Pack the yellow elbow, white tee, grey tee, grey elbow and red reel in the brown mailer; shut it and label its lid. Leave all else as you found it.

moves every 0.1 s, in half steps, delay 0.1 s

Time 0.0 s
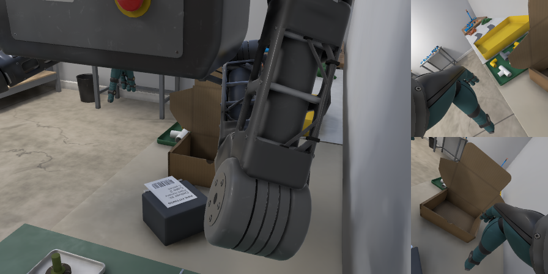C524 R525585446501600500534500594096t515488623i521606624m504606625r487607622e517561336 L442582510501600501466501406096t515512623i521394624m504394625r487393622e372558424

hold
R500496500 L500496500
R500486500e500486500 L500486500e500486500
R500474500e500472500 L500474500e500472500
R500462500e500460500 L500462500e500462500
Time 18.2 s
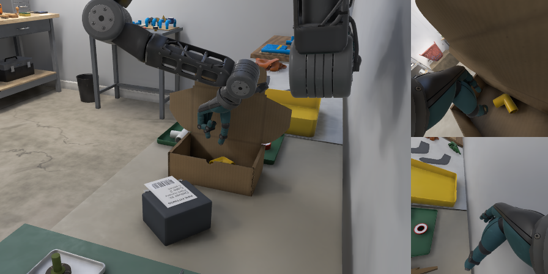C524 R586556493489599494578513561096t515488623i521606624m504606625r487607622e549534398 L511605487500600500567500426022t515479624i515428626m506457574r490460566e443529480

L494496472504514495500
L489494453507522492500
L481492439510530491500
L475492432511534489500
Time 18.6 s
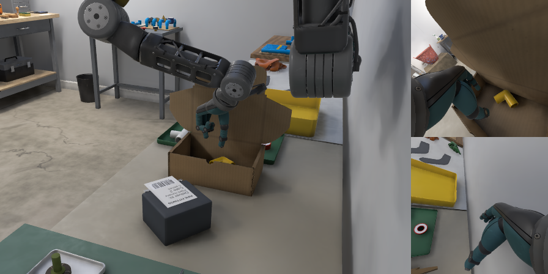C524 R586556493489599494578513561096t515488623i521606624m504606625r487607622e549534398 L510605482503600503560501420034t515487624i515419626m506456574r490460566e440528479

L471494433509534488500
L465494437507534488500
L457496440506536490500e463486518
L446498447506536490500e463486524
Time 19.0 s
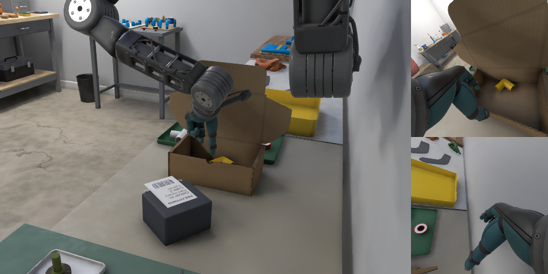C524 R586556493489599494578513561096t515488623i521606624m504606625r487607622e549534398 L504603468513599508538503408036t515488624i515419626m506456574r490460566e433525479

L440500455506536490500e459484529
L431504467504536491500
L426508480504536491500
L425510494503536493500
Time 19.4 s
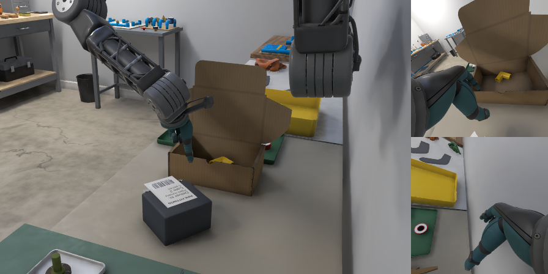C524 R586556493489599494578513561096t515488623i521606624m504606625r487607622e549534398 L492603458523597508512505401036t515488624i515419626m506456574r490460566e424522485

L424512507501536492500
L425514520501536492500
L427516532500538494500
L432516542500538496500
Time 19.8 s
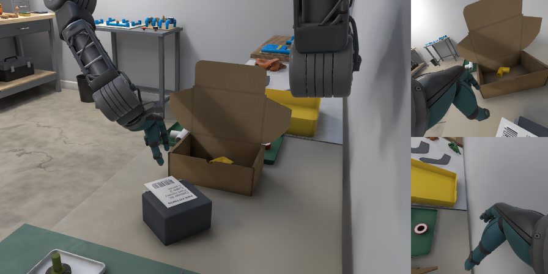C524 R586556493489599494578513561096t515488623i521606624m504606625r487607622e549534398 L476605459530595503486507401036t515488624i515419626m506456574r490460566e415517498

L439518551500536496500e483476586
L445518558500536496500
L453520565499538497500
L459518572500538500500
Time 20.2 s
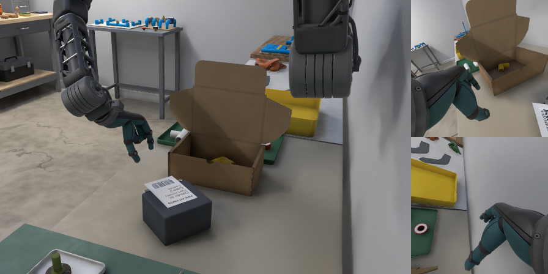C524 R586556493489599494578513561096t515488623i521606624m504606625r487607622e549534398 L463609469533594494460508409036t515488624i515419626m506456574r490460566e411512515

L467518577500538500500
L476516579499538502500
L483514581501538503500
L493512583501536503500
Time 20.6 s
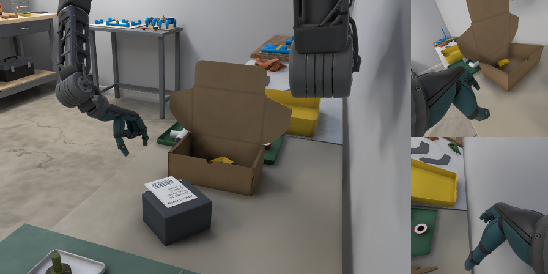C524 R586556493489599494578513561096t515488623i521606624m504606625r487607622e549534398 L456613484530594485436508424036t515488624i515419626m506456574r490460566e411504532

L504512583503536503500
L512510584502536505500
L521508583504538506500
L529506580504538506500
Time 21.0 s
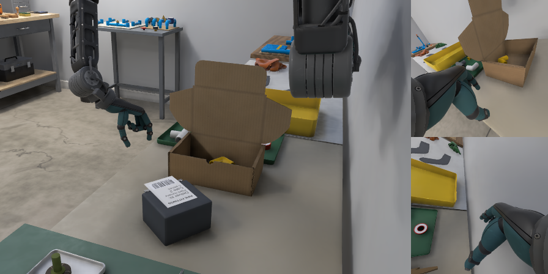C524 R586556493489599494578513561096t515488623i521606624m504606625r487607622e549534398 L456615502522595479417507444036t515488624i515419626m506456574r490460566e415496546

L535504576506536507500
L540502574507536505500
L545500571509536506500
L548500568510534506500
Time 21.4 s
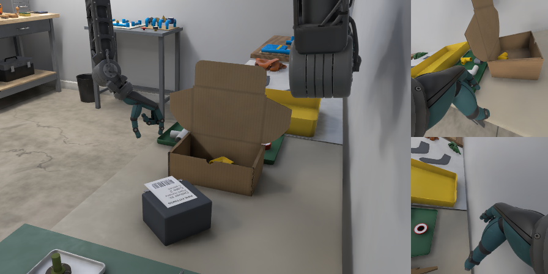C524 R586556493489599494578513561096t515488623i521606624m504606625r487607622e549534398 L463616518512597479405505469036t515488624i515419626m506456574r490460566e419489555

L552498564511534504500
L556496561513534505500
L556494559516534504500
L559494553514534503500
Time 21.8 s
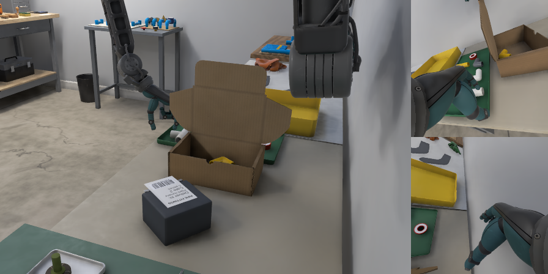C524 R586556493489599494578513561096t515488623i521606624m504606625r487607622e549534398 L475616534503599487400502498036t515488624i515419626m506456574r490460566e424485561

L559494551514534501500
L555494545515530500500
L544494535513524501500
L529496520508516501500
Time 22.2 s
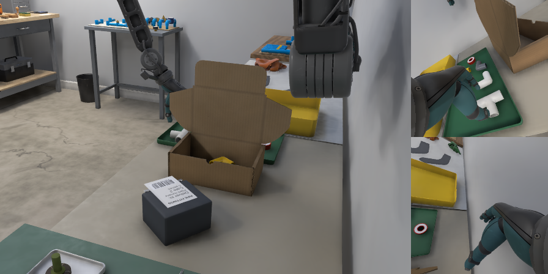C524 R586556493489599494578513561096t515488623i521606624m504606625r487607622e549534398 L487614545500600497402500522036t515488624i515419626m506456574r490460566e429485565

L513498510
hold
hold
hold
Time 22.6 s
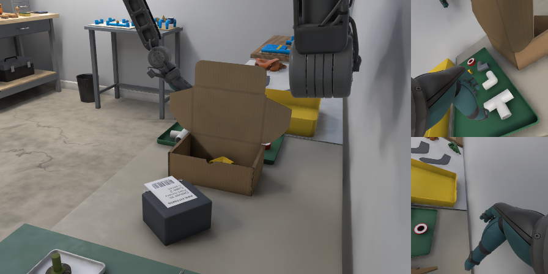C524 R586556493489599494578513561096t515488623i521606624m504606625r487607622e549534398 L489614547499600500404499526036t515488624i515419626m506456574r490460566e430485565

hold
hold
L499500497
hold
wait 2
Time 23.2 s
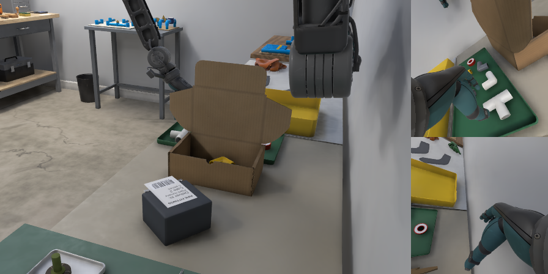C524 R586556493489599494578513561096t515488623i521606624m504606625r487607622e549534398 L489614546500600500404500526036t515488624i515419626m506456574r490460566e430485565

L497518501t500494500i500505500e516512502
L495536502501502498500e529522503
L497544503i500505500e530530499
L497542503t500496500i500505500
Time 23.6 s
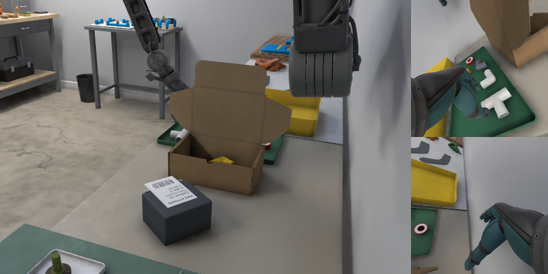C524 R586556493489599494578513561096t515488623i521606624m504606625r487607622e549534398 L489619547500600500404500527029t516483624i515423626m506456574r490460566e435489565

L497536501t500496500i500506500
L497530501i500506500
L499518502t499496500i499506500
Lt499496500i499506500
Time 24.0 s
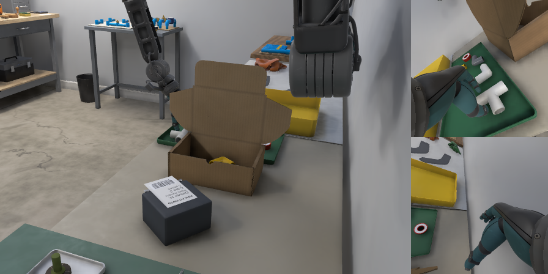C524 R586556493489599494578513561096t515488623i521606624m504606625r487607622e549534398 L488626547500600500404500527021t516479624i515430626m506456574r490460566e438494564

L500500500t500496500i500506500
Lt500496500i501507500
Lt500495500i501507500
Lt500498500i500504499
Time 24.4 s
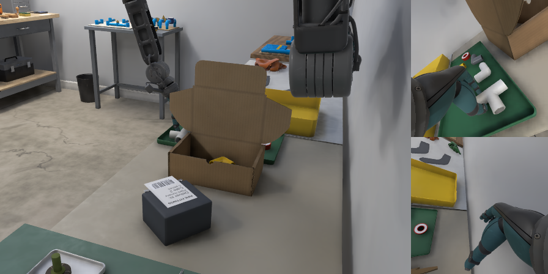C524 R586556493489599494578513561096t515488623i521606624m504606625r487607622e549534398 L488627547500600500404500527014t515476625i515436626m506456574r490460566e438494564

Lt501492498i501509497m500500499r500500499
Lt501485496i502514495m500500497r500500497
Lt502483495i503515494
Lt502482495i503516494m500500497r500500497
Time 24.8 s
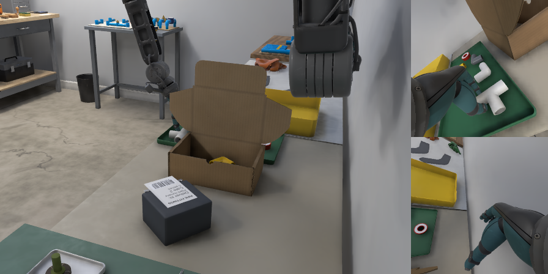C524 R586556493489599494578513561096t515488623i521606624m504606625r487607622e549534398 L488627547500600500404500527013t515475624i515438626m506456572r490460564e438494564

Lt501483496m500500497r500500497
L502496501m500500497
L502476501m500500497r500500497
L498454499
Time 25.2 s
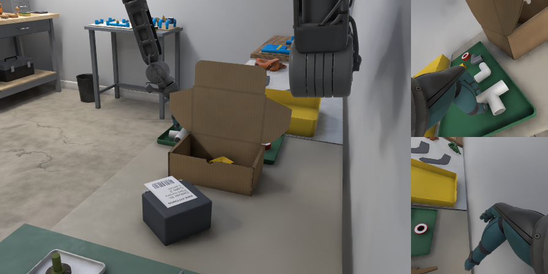C524 R586556493489599494578513561096t515488623i521606624m504606625r487607622e549534398 L488626547500600500404500527013t515474624i516438625m507456568r490460561e437492564

L484444496i502516495m500500497r500499497
L469444486
L442454467t502483495m500500497r500499498
L422464452
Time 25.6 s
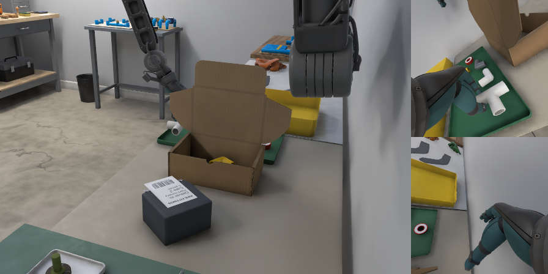C524 R586556493489599494578513561096t515488623i521606624m504606625r487607622e549534398 L484614545500600500404500527012t515474624i515437625m507456565r490459557e429482566

L415470439500498500500
L421470433500496500500t502484496m500499499r500498499
L430466425500494500500
L440464418500492500500
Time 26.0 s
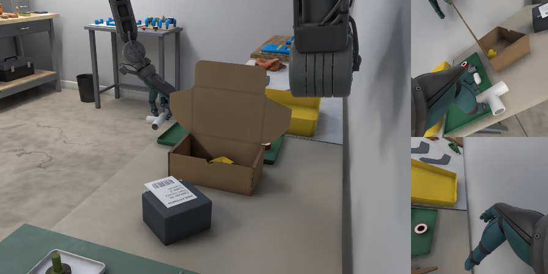C524 R586556493489599494578513561096t515488623i521606624m504606625r487607622e549534398 L468608534500600500403500526012t515474624i515437626m507456563r490458556e423476564

L458462410500490500500
L477458405500488500500
L501456404500486500500
L523456408500484500500
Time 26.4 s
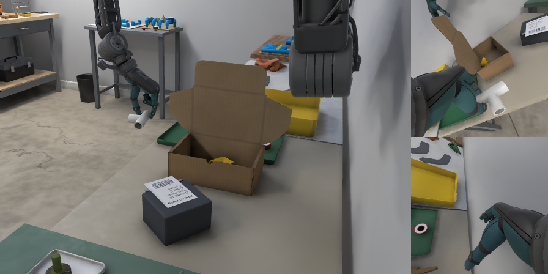C524 R586556493489599494578513561096t515488623i521606624m504606625r487607622e549534398 L459600515500600501402500518013t515474624i515437626m507455563r490457556e420474563

L552458417500484500500
L569462428498482499500
L584470440498480499500
L593476448500478500500
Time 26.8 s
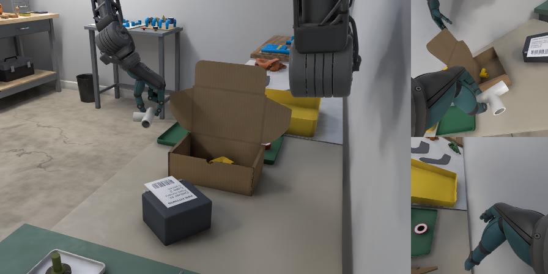C524 R586556493489599494578513561096t515488623i521606624m504606625r487607622e549534398 L468591497500600500400500506013t515474624i515437626m507455563r490457556e419479560

L601484456501476498500
L603492463501474498500
L603502467500472500500
L605512468500470500500
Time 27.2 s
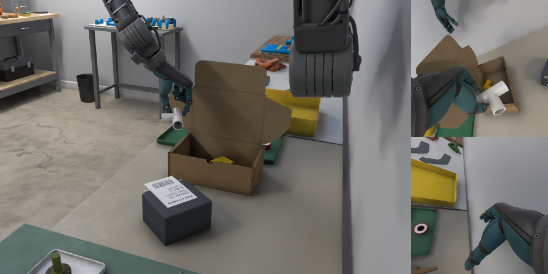C524 R586556493489599494578513561096t515488623i521606624m504606625r487607622e549534398 L488587488500600500401500488013t515474624i515437626m507455563r490457556e422495554

L602524469500468500500
L595530471501468498500
L578532477501472498500
L557528481500478500500
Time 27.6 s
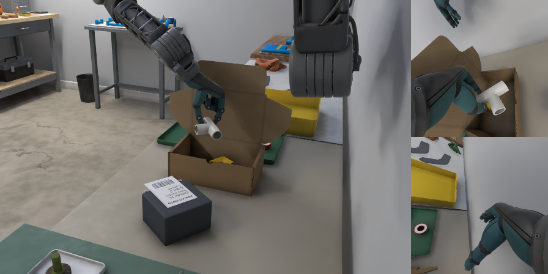C524 R586556493489599494578513561096t515488623i521606624m504606625r487607622e549534398 L512593480500600500407501463013t515474624i515437626m507455563r490457556e433517537

L530516490500488500500
hold
hold
hold
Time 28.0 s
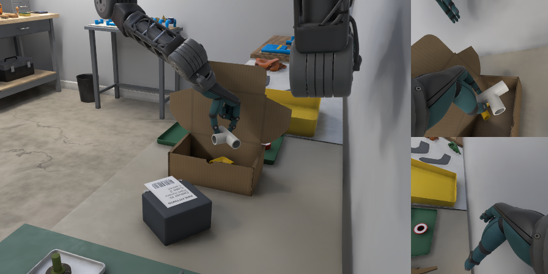C524 R586556493489599494578513561096t515488623i521606624m504606625r487607622e549534398 L517596478500600500410500456013t515474624i515437626m507455563r490457556e436521533

L501524503500500500500
L503550508e515508495
L505568510e518512492
L503574508e518514486
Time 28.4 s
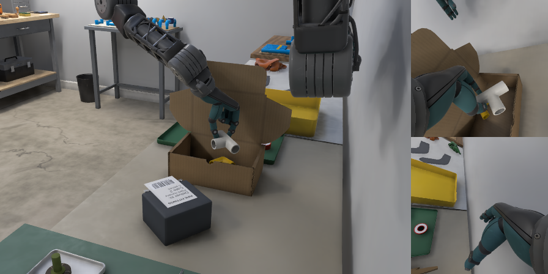C524 R586556493489599494578513561096t515488623i521606624m504606625r487607622e549534398 L517601479500600500410500456013t515474624i515437626m507455563r490457556e437521532

L500576504500498500500e518516481
L501574503
L501566503
L499556502
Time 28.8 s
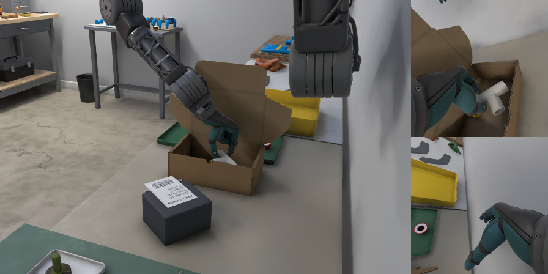C524 R586556493489599494578513561096t515488623i521606624m504606625r487607622e549534398 L518619480500600500411500455013t515474624i515437626m507455563r490457556e442526527

L500542500
L500528500
L500514500
hold
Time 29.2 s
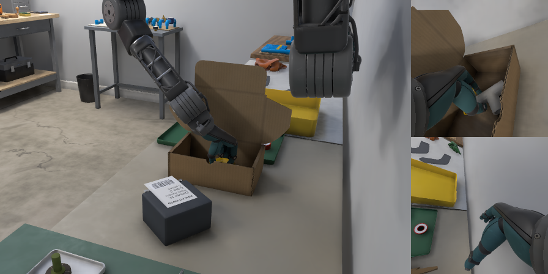C524 R586556493489599494578513561096t515488623i521606624m504606625r487607622e549534398 L518627480500600500411500455013t515474624i515437626m507455563r490457556e444527524

hold
Lt502487497i502513496
Lt501496499i501504499
Lt500501500i500499500
Lt500503500i500497500
Lt500505500i500495500
Lt500507500i500491500m500502503r500502504
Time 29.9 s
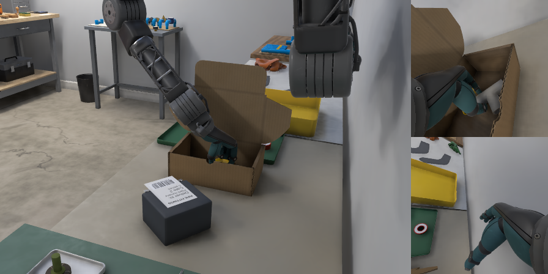C524 R586556493489599494578513561096t515488623i521606624m504606625r487607622e549534398 L518627481500600500411500455016t515476624i515435626m507455563r490457556e443527525

Lt500503500i500493500m500501506r500501505
Lt500499500i500497500m500499507r500501505
L500496500m500500506r500501506
L500474500m500500505
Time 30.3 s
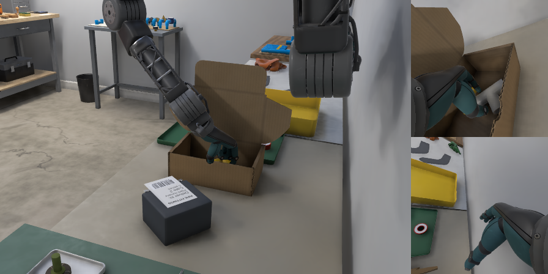C524 R586556493489599494578513561096t515488623i521606624m504606625r487607622e549534398 L518627481500600500411500455023t515480624i515427626m507456569r490458561e443527525

L500450500r500501504e487488523
L501426498m499500502e484482530
L501416496
L500424494m500500501
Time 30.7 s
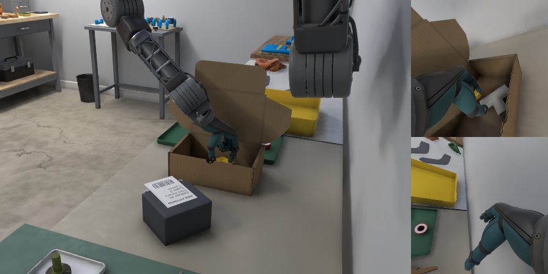C524 R586556493489599494578513561096t515488623i521606624m504606625r487607622e549534398 L518617480500600500411500455022t515479624i515428626m506456573r490460566e441525529

L498442495
L499468497
hold
L500500500
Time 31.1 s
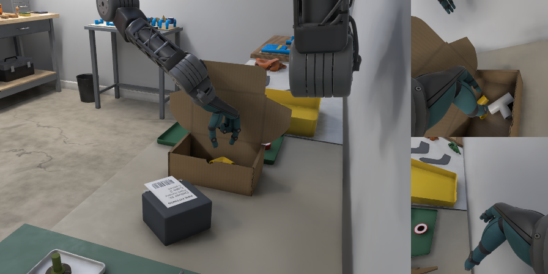C524 R586556493489599494578513561096t515488623i521606624m504606625r487607622e549534398 L518605480500600500410500455022t515479624i516428626m506456574r490460566e438522531

hold
L496498500t500506500i500494500
L472492500502490501500t500509500i500491500
L446486500503480499500
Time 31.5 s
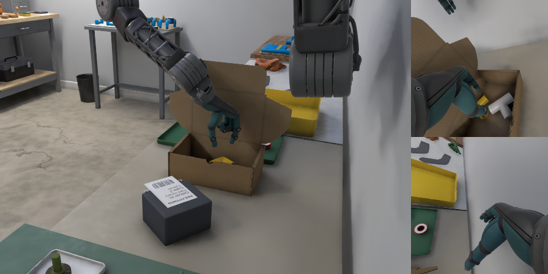C524 R586556493489599494578513561096t515488623i521606624m504606625r487607622e549534398 L517604480500600501411500455026t515481624i516424626m506456574r490460566e437522532

L420478501504472500500e454482493
L405474506505466498500e447476492
L399470510505462498500e445472491
L401470513506462500500
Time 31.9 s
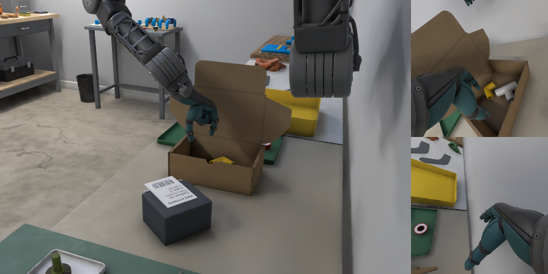C524 R586556493489599494578513561096t515488623i521606624m504606625r487607622e549534398 L497599481500600504425503434035t515487624i516419626m506456574r490460566e425517530

L405470518506464502500
L406468526504462501500
L407468534504462501500
L412468543504462501500
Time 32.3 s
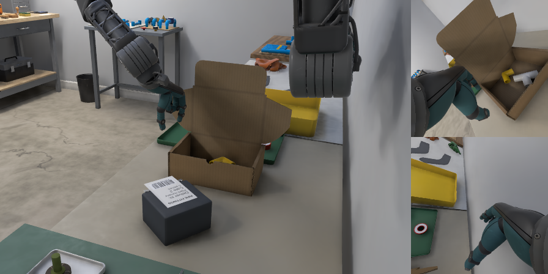C524 R586556493489599494578513561096t515488623i521606624m504606625r487607622e549534398 L479593485498600506444504418035t515487624i516419626m506456574r490460566e417511530

L421470555504462501500
L429474565504462501500e480450540
L445480579504464501500
L460486590504464501500
